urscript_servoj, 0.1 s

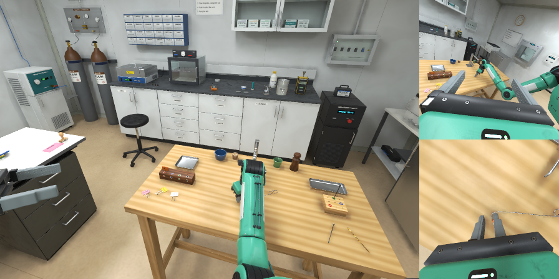R joints 33 1 36 82 -11 -97 -32, 640 -488 22, 25 -2 -97, -7 -100 0, 20. L joints 47 37 -29 108 -65 59 -29, 572 81 424, 5 -99 -11, -98 -8 20, 110. Torso joints 747. Camera 135 -44 703, 76 -42 -50, -49 -87 0
servoj([0.5757, 0.0184, 0.6279, 1.4357, -0.1886, -1.6942, -0.5661]) # right
rq_move(209) # right
servoj([0.8265, 0.6406, -0.5030, 1.8803, -1.1382, 1.0344, -0.5084]) # left
rq_move(0) # left
set_torso([0.747])

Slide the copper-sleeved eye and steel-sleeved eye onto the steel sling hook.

servoj([0.6412, 0.0598, 0.5852, 1.3282, -0.2630, -1.8125, -0.5345]) # right
